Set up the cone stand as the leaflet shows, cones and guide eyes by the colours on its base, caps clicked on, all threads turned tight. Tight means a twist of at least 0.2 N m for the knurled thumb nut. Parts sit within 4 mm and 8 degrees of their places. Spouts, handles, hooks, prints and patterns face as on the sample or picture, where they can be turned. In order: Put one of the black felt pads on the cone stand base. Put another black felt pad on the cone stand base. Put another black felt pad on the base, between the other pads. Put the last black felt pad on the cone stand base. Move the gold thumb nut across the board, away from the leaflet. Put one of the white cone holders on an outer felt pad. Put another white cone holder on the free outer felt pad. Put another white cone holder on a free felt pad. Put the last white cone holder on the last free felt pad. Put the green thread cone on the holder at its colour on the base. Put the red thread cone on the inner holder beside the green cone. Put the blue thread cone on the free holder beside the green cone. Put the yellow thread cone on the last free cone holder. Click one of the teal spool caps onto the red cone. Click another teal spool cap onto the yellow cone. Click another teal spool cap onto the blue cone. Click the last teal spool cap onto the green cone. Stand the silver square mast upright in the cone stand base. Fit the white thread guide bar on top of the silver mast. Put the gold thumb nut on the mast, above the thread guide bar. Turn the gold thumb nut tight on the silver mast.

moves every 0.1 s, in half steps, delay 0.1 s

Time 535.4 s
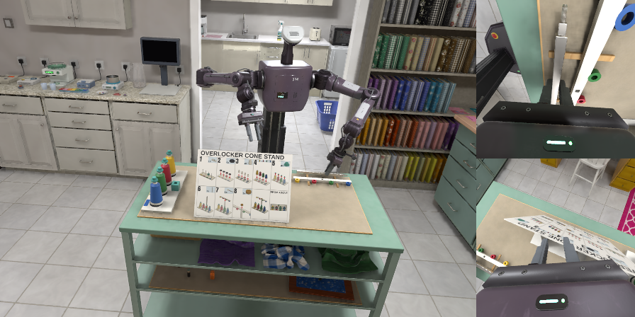C528 R528670616524582447410499457030e462623707 L635744680465594503491500400013e695647735

L500480503
L499492501
hold
hold
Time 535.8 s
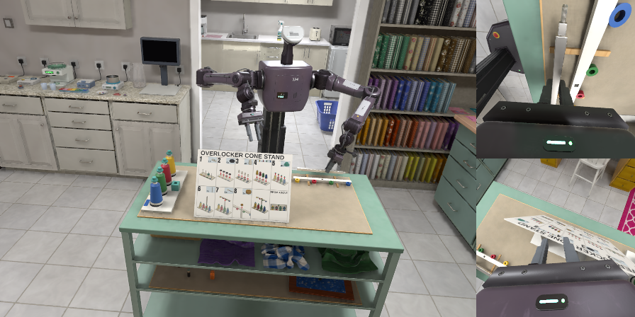C528 R528670616524582447410499457030e462623707 L635742680465594503491500400013e696646735

L500498503
R500490503e503486497 L500490503e497492497
R500478503e503472497 L500478503e497480494
R500464506e504462496 L501464501e497466494
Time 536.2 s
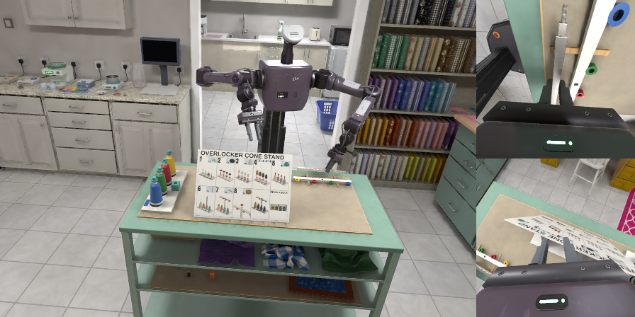C528 R528668616524582448410499457030e462620707 L635740680465594503491500400013e696644735

R502452504e504458496 L500454503e498460496
R500448503e506456494 L500448503e500458497
R500456503e506462494 L500456503e498462496
R500462503e504466493 L501462501e497468494
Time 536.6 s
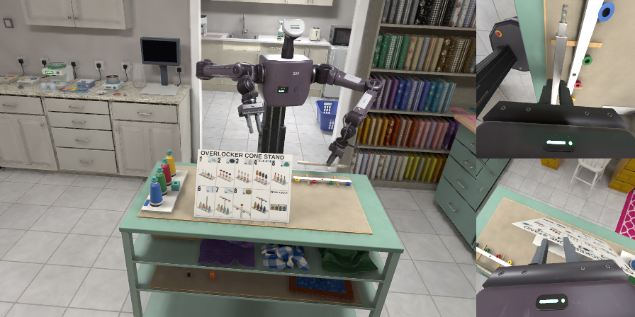C528 R528656616524582448410499457030e462611707 L635729680465594503491500400013e696635736

R500464503e503462494 L500464503e496466496
R500460503e504456496 L500460503e497460494
R500458503e504460496 L500460503e497462494
R500462503e504464493 L500462503e497464494
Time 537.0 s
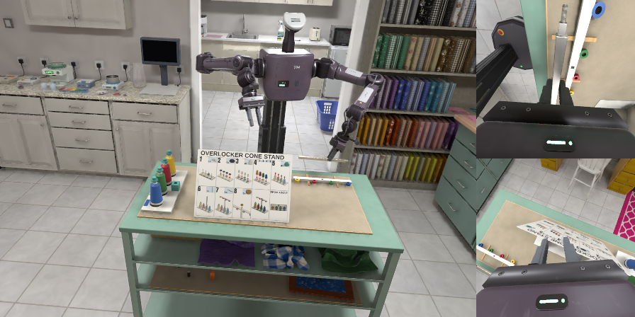C528 R528649616524582447410499457030e462602708 L635722680465594503491500400013e696626736

R500460503e504460493 L500458503e497462494
R500456503e504456496 L500458503e497460494
R500462503e504460496 L500464503e497464494
R500476503e503470494 L500476503e494472492
